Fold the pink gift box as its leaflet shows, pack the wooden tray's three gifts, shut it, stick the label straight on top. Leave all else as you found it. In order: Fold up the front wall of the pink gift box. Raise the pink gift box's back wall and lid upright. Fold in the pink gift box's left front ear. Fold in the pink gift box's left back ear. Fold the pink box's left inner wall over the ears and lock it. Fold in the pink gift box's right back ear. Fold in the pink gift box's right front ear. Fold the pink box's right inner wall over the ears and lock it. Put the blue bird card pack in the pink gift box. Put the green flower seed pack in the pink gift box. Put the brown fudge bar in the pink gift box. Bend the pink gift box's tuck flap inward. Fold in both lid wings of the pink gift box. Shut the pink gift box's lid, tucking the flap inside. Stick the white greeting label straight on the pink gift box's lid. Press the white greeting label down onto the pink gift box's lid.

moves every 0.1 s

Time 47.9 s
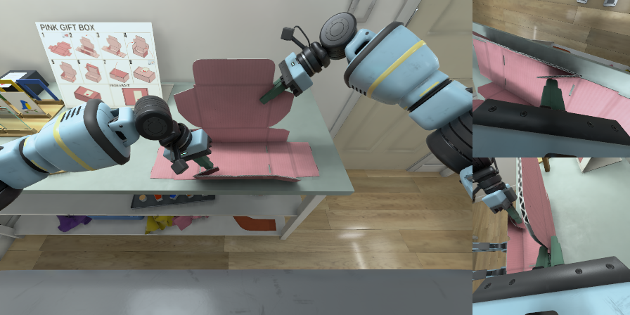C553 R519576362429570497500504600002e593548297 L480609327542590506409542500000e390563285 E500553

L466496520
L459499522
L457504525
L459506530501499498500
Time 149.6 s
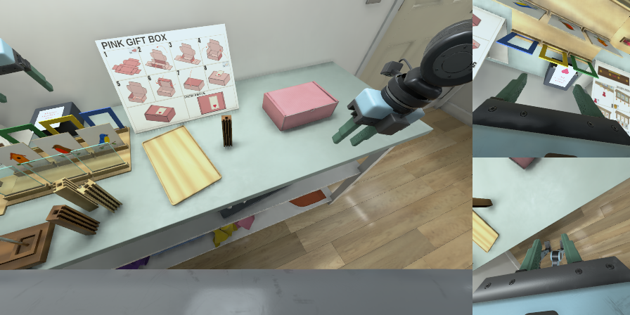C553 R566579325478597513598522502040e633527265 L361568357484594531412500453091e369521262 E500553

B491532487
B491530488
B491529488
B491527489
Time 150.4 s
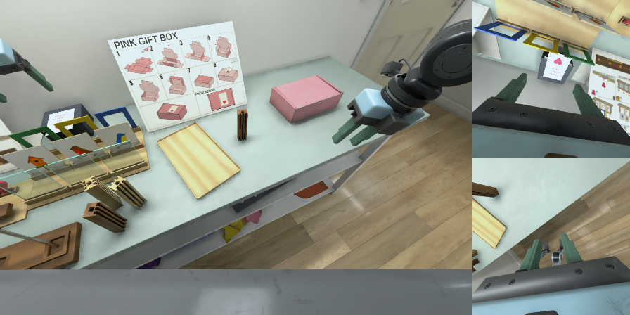C553 R566579325478597513598522502040e633527265 L361568357484594531412500453091e368521262 E500553

B494518493
B495516494
B496513495
B497511495
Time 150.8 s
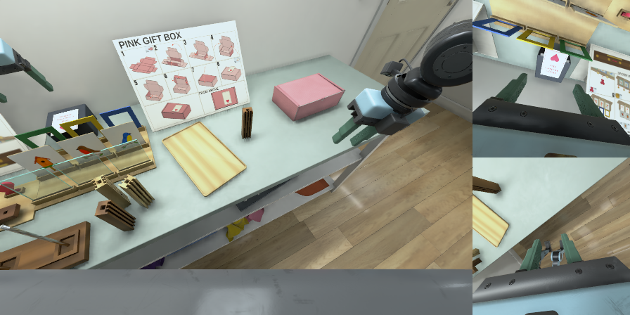C553 R566579325478597513598521502040e633527264 L361568357484594531412500453091e368521262 E500553

B497509496
B498507497
B499504498
B499502499
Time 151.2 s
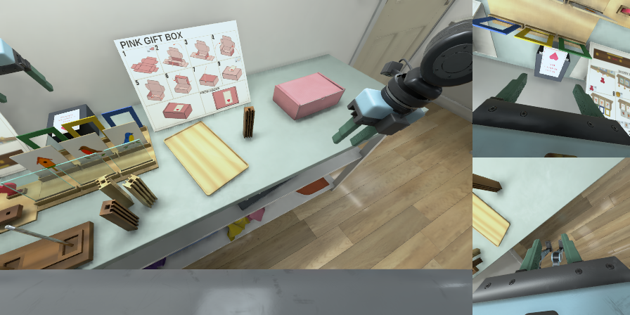C553 R566579325479597513598521502040e632527264 L361568357484594531412500453091e367521262 E500553

hold
hold
hold
hold
L500509500496500498497
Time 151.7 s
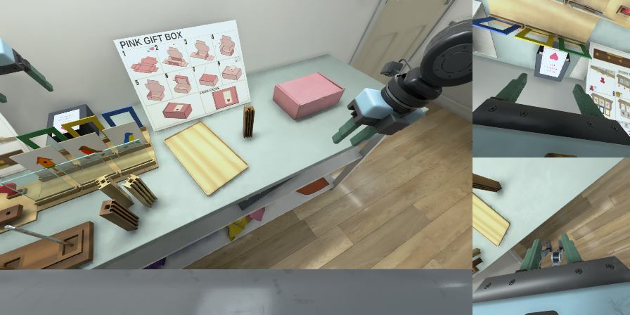C553 R566579325478597513598521502040e632527264 L361568357484594531412500453091e367521262 E500553

L499519500492500496500
L498526501488501494500
L498529502487501493500
L499531501487501493500
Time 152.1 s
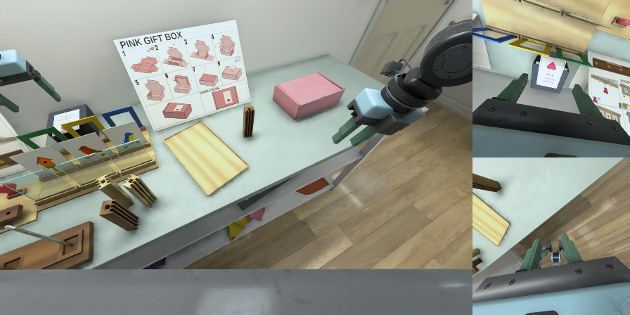C553 R566579325478597513598521502040e632527264 L361578357492598516411500454088e373524271 E500553

L499531500488500494500
L499528500492500496500
L499526500496500498500
L499522500
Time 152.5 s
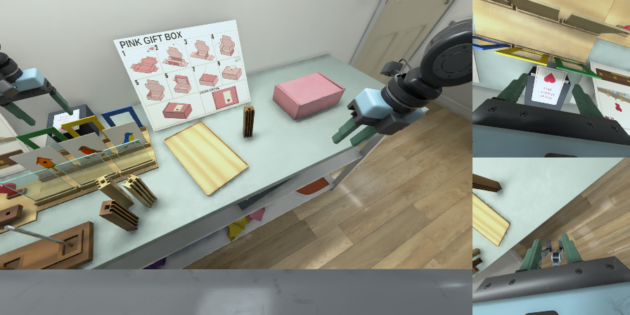C553 R566579325478597513598521502040e632527264 L360590357499600503411500454088e379531280 E500553

L500519500
L500511500
hold
hold
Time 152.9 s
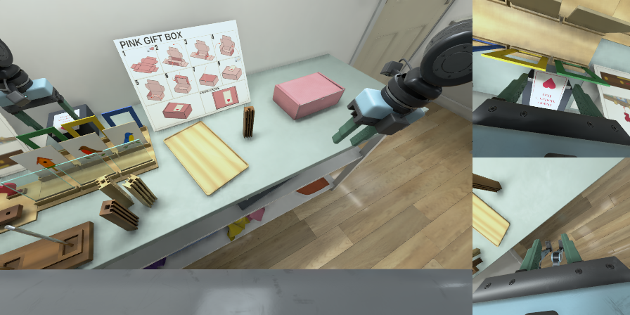C553 R566579325478597513598521502040e632527264 L360596357498600503411500454088e379534280 E500553

L500504499
L500509499
L501512499e500501502
L501512499
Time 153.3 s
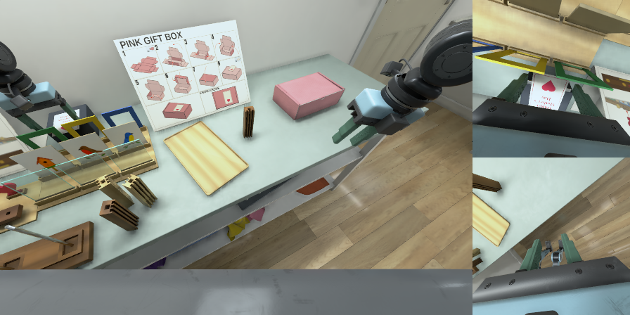C553 R566579325478597513598521502040e632527264 L360599357498600503411500454088e379535280 E500553

L501511499
L500510499
L500506500
hold
